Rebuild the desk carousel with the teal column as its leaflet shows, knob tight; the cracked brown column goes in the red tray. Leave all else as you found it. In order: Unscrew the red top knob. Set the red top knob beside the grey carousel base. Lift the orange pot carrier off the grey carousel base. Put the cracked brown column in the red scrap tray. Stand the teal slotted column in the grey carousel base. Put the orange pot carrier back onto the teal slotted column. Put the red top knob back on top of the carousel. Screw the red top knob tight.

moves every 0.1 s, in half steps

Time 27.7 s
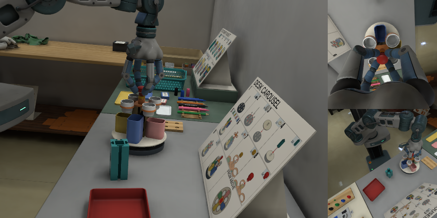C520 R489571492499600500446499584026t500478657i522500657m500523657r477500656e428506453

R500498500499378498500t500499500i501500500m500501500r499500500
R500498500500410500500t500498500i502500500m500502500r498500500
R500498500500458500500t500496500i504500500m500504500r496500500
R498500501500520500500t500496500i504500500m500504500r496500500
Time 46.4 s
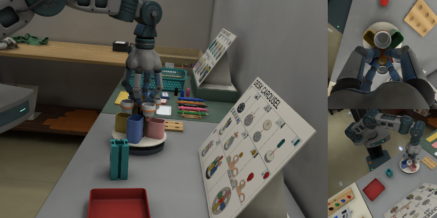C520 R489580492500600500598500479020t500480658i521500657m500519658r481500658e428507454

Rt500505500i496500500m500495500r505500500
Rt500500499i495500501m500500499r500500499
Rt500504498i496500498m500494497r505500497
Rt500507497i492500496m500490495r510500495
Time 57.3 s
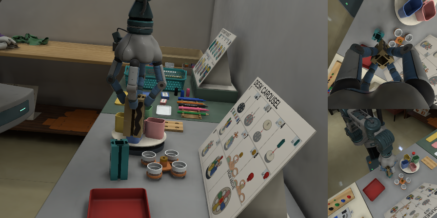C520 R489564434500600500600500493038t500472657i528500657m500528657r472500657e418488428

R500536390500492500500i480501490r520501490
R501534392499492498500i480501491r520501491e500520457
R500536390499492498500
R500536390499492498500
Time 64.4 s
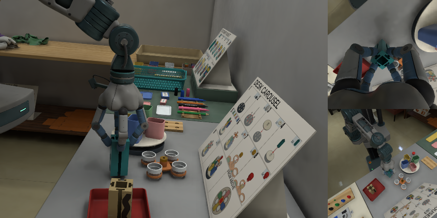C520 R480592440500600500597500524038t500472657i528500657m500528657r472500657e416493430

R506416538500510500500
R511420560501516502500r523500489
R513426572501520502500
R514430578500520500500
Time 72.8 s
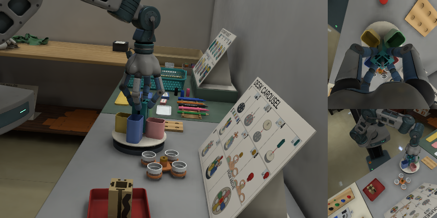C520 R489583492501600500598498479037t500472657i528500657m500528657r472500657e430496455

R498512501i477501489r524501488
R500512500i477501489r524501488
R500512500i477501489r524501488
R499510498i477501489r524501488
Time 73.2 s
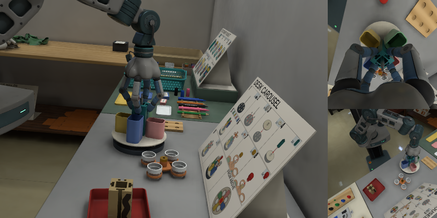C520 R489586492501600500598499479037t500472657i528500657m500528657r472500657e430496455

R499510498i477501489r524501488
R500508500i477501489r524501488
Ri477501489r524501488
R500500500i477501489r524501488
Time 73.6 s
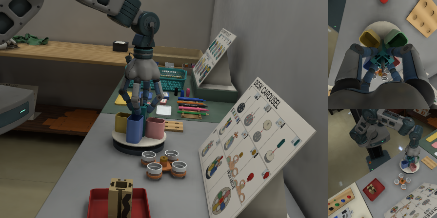C520 R489587492502600500598498479037t500472657i528500657m500528657r472500657e431497456

Ri477501489r524501488
Ri477501489r524501488
Ri477501489r524501488
Ri477501489r524501488
Ri477501489r524501488
Rt500506498i488501495m500488495r512501495
R502502499t500500499i499500500m500499500r500500499
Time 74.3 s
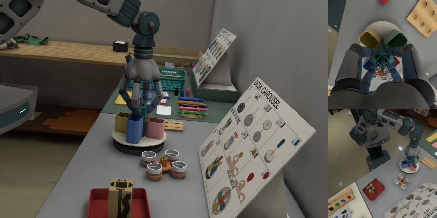C520 R489587492501600500598499479037t500472657i528500657m500528657r472500657e431497456

Rt500498500i502500500m500502500r498500500
Rt500496500i504500500m500504500r496500500
R500490500t500491500i509500500m500509500r491500500
R500468500501500502500t500490501i510500500m500510500r490500500
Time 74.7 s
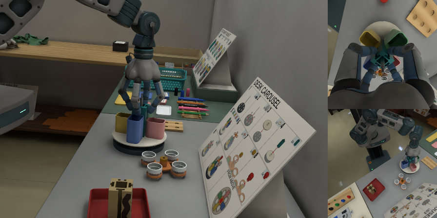C520 R489586492501600500598499479047t500466657i533500657m500533657r467500657e431496455

R500440500t500494500i507500500m500507500r493500500
R500418500499500503500t500498500i503500500m500503500r497500500
R508420486499494503500t500511500i489500500m500490500r511500500
R521448462500484500500t500503500i494500499m500494499r506500499
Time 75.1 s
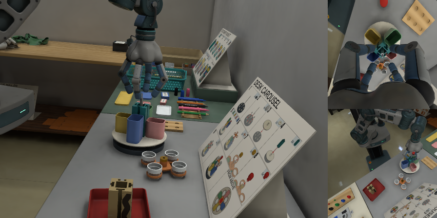C520 R489572491500600500598500480056t500462657i538500657m500538657r462500657e429492454

R537480434500476500500t500502500i497500500m500497500r503500500
R545502418500470500500t500504500i496500500m500496500r504500500
R550516414498466501500t500504501i497500501r503500501
R549522412498466501500t500504500i496500500r504500500
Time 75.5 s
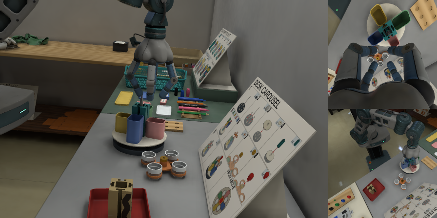C520 R498570475500600500600500501044t500468657i531500657m500531657r469500657e432493448

R548530415500468500500t500503499i496500499m500496499r504500499
R544542420500470500500t500509496i486500495m500486495r514500495e529532469
R538560432499474498500t500503499i495500499m500495499r505500499
R531578447499478498500t500507498i490500496m500490496r510500496
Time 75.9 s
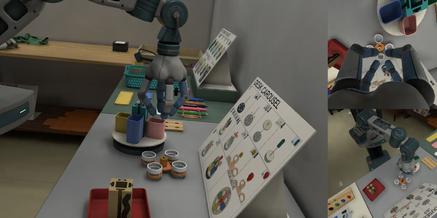C520 R507579458500600500597500523028t500475655i522500655m500522655r478500655e439500441

R520586464499486498500t500498501i502500501m500502501r498500501
R512588482499492498500t500496502i507500503m500507503r494500503
R503576492
R499556498
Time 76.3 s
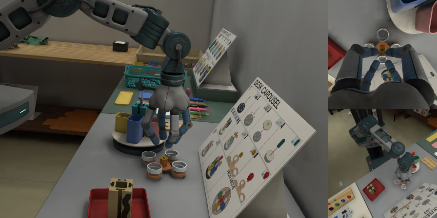C520 R510595453500600500595500531033t500473657i525500656m500525656r475500656e444506440

R500532500
hold
R500502500r499500500
hold
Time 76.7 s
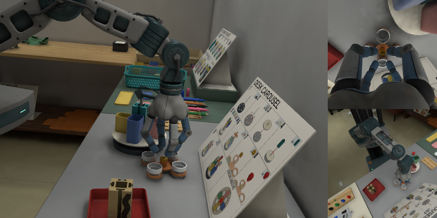C520 R510601453500600500595500531038t500471657i528500658m500529658r472500658e445508440

hold
hold
R499524503t500501500i497500499m500497499r503500499
R497546503t500504498i492500497m500492497r508500497
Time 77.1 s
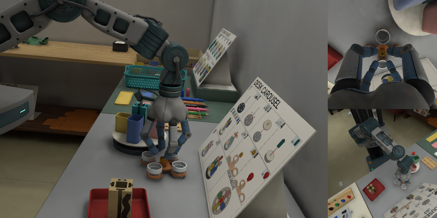C520 R510605453500600500595500530037t500472657i527500657m500527657r473500657e445509440

R499552503t500501500i498500499m500498499r502500499e511530502
R498542501500502500500t500503499i495500498m500495498r505500498
R497526499t500502501i499500501m500499501r501500501
R500510500t500503501
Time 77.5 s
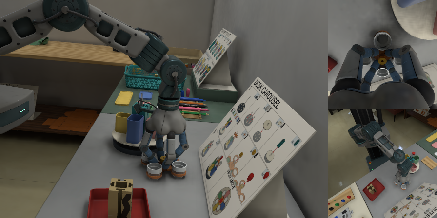C520 R510612453500600500595500530029t500475657i523500656m500523656r477500656e447513440

Rt500503501i499500502m500499502r501500502
Rt500504500i497500501m500497501r503500501
R500500500t500505500i496500501m500496501r504500501
Rt500505500i495500500m500495500r505500500
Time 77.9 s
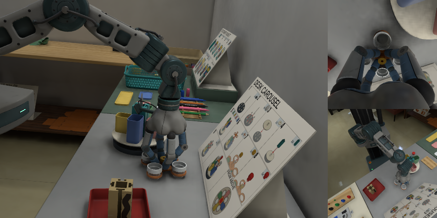C520 R510612453500600500595500530021t500480657i521500658m500520658r480500658e447513440

Rt500505500i500500499m500495500r502500500
Rt500501500i497500499m500498499r502500499
Rt500503498i492500497m500494497r507500497
Rt500506496i489500495m500489494r512500494
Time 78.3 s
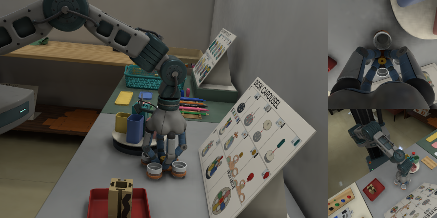C520 R510612453500600500596500530018t500481657i518500657m500519658r481500658e447513440

R500498500t500507496i489500495m500488494r513500494
R500486500t500508496i487500494m500486493r515500493
R500468500500502500500t500508496i487500494m500486493
R500446500500506500500r515500492
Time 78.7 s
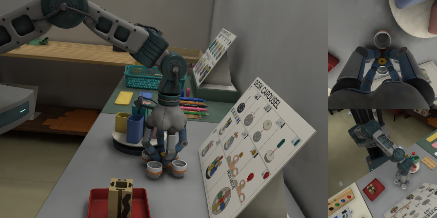C520 R510608453500600500596500529017t500482657i517500657m500518657r481500657e446512440

R500428500500510500500
R500410500500514500500t500508496
R498398501501516502500t500510495i485500492m500483491r517500491
R498392505501518502500t500511495i483500491m500481490r519500490
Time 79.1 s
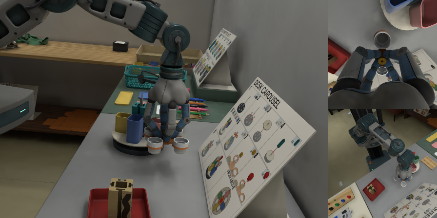C520 R510588453500600500598500518016t500482656i517500657m500518657r482500657e442504440

R495392510500520500500t500512494i481500489m500479488r521500488e479470502
R486400525500522500500
R476410542500524500500
R463430566499524503500m499480489
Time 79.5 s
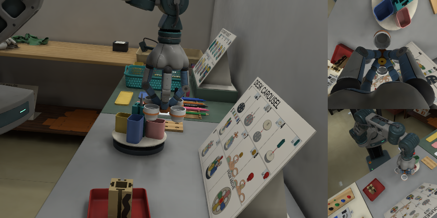C520 R506568460501600500600499502016t500482656i517500656m500518657r482500657e437496441

R455454582499522503500
R450476592501520502500
R448490593500520500500
R450498591500518500500
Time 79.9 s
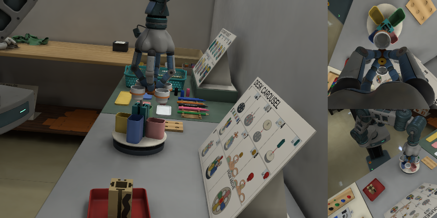C520 R496563479501600499599499486016t500482656i517500656m500518657r482500657e431491448

R453502583500514500500
R465502563501510502500
R476500542501508502500
R488500520
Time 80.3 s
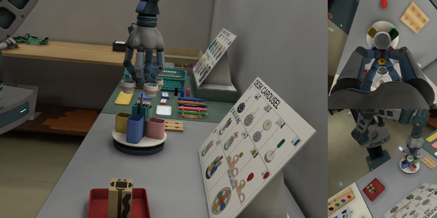C520 R489564491500600499598500479016t500482656i517500656m500518657r482500657e428490454

R496498506
R500498500
Rm499480489
R500500500m499480489
Rm499480489
Rm498480489
Rm498480489
Rm498480489
Rm498480489
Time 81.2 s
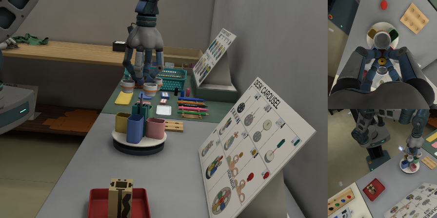C520 R489563492500600500598500479016t500482656i517500656m500518657r482500657e428490454

Rm498480489
R501500502m498480489
R501502502m498480489
R501506502m498480489
R500510500m498480489
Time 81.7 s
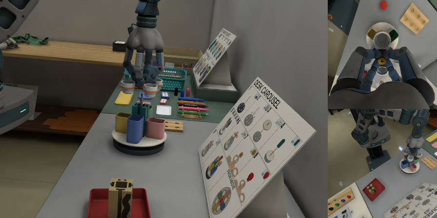C520 R489564492500600500598500479016t500482656i517500656m500518657r482500657e428490454

R500510500m498480489
R500510500m498480489
R498510501m498480489
R498512501m498480489
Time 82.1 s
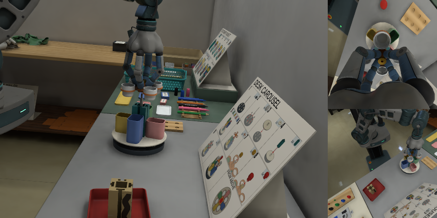C520 R489567492500600500598500479016t500482656i517500656m500518657r482500657e429491454

R500510500m498480489
R500510500m498480489
R499510498m498480489
R499510498m497480489
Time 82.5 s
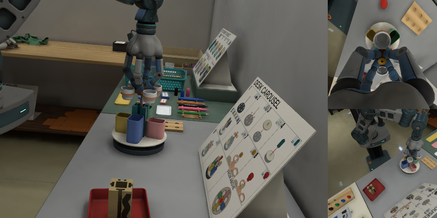C520 R489569492500600500598500479016t500482656i517500656m500518657r482500657e429491454

R500510500m497480489e499510498
R501510502m497480489
R500510500m497480489
R500510500m497480488
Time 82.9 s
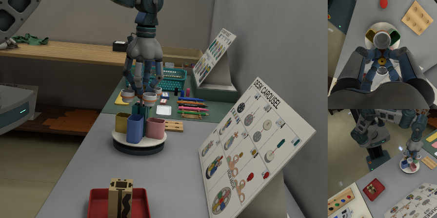C520 R489571492500600500598500479016t500482656i517500656m500518657r482500657e429493454

R500510500t499511494m497480488
R500510500m497480489
R500510500m497480489
R500510500t499511495m497480489
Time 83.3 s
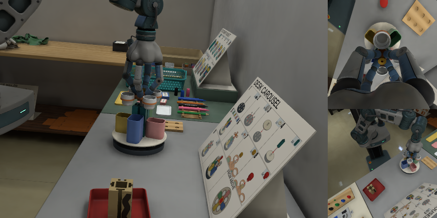C520 R489574492500600500598500479016t500482656i517500656m500518657r482500657e429493455

R500510500t499511495m497480489
R500510500t499511495m497480489
R500510500t499512494m497480489
R500512500t499512494i482500490m497480489
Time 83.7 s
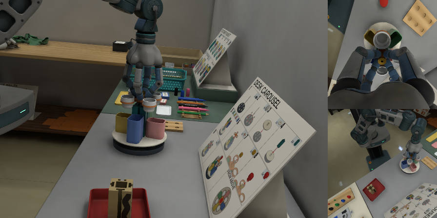C520 R489576492500600500598500479016t500482656i517500656m500517657r482500657e430494455

R500512500t499512494m497480489
R500510500t499512494m497480489
R500510500t499512494m497480489
R500510500t499512494m497480489
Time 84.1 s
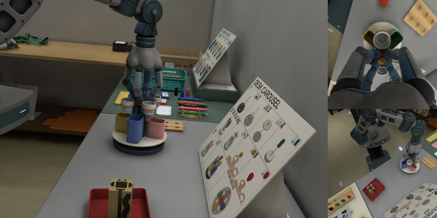C520 R489578492500600500598500479016t500482656i517500656m500517657r482500657e430494455

R500510500t499512494m497480489
R500510500t499512494m497480489
Rt499511494m497480489
R500500500t499512494m497480489
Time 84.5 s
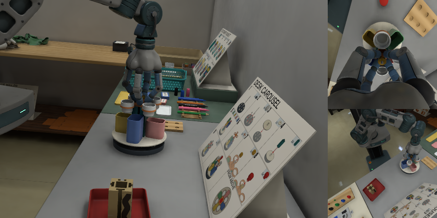C520 R489580492500600499598500479016t500482656i517500656m500517657r482500657e430495455

Rt499512494m496480489
Rt499511495m496480489
Rt499511495m496480489
Rt499511494m496480489
Rt499512494m496480489
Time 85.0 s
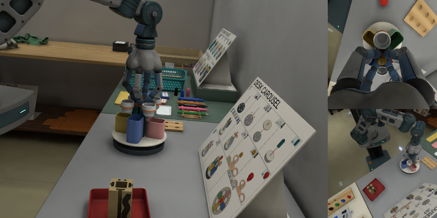C520 R489580492500600499598500479016t500482656i517500656m500517657r482500657e430495455

Rt499509496i486500493m497485492r516500492
Rt500503499i495500498m499495498r506500498
R500502500t500499500i501500500m500501500r499500500
Rt500497500i503500500m500503500r497500500
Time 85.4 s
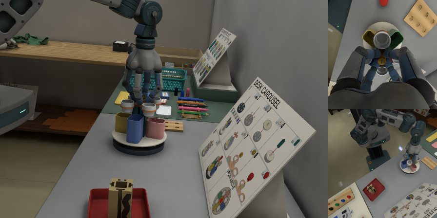C520 R489580492500600500598500479019t500481657i518500657m500519657r480500657e430495455

R499498498t500495500i505500500m500505500r495500500
R499480498t500490500i510500500m500510500r491500500
R499456503502500499500t500493500r492500500
R491444516m500505500r495500500
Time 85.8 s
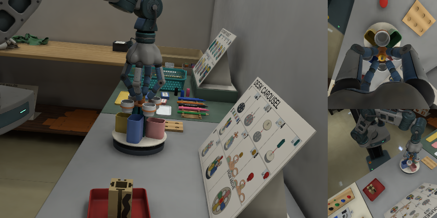C520 R489574492500600500598500479036t500472657i527500657m500528657r472500657e429493455

R480448531t500495500i506500500m500506500r494500500
R464474557m500504500
R453504577
R447522585
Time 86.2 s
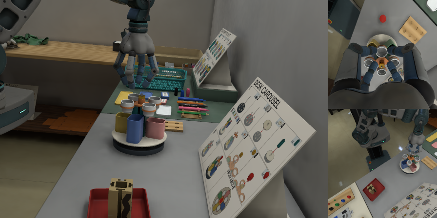C520 R482569503500600500598500479045t500468657i532500657m500532657r468500657e427491459

R447530583
R451542577
R456556569
R467574554
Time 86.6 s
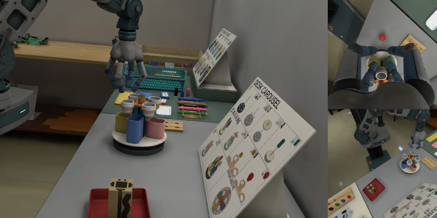C520 R471580521500600500598500479045t500468657i532500657m500532657r467500657e426493468

R476588537
R488592520
R495586509
R498566501e507532512
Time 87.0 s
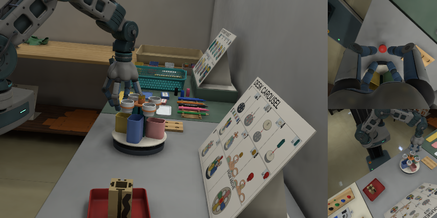C520 R469599525500600500598500479045t500468657i532500657m500532657r467500657e429499475

R499544498e504528505
R501522497
hold
hold
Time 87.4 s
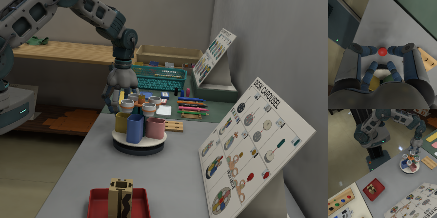C520 R469603525500600500598500479045t500468657i532500657m500532657r467500657e429503476

hold
hold
hold
R500526500i499500500m500498499r502500499
R503550501t500503499i494500498m500493498r507500498
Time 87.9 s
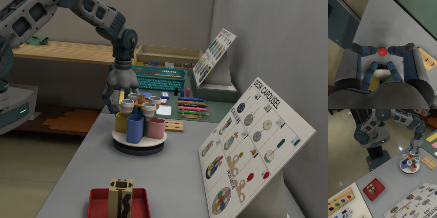C520 R469605525500600500598500479045t500468657i532500657m500532657r468500657e430503476

R503556501t500499500i499500500m500499500r501500500
R500544500t500503500i496500499m500496499r505500499
R497526499t500502501i498500501m500498501r502500501
R500510500t500503501
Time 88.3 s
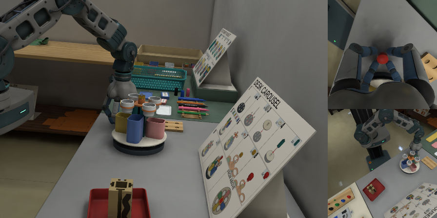C520 R469614525500600500598500479038t500470657i528500656m500528656r472500656e432508479

Rt500503501i498500501m500498501r502500501
Rt500504501i497500501m500497501r504500501
Rt500505500i496500500m500496500r504500500
Rt500506499i495500500m500495500r505500500
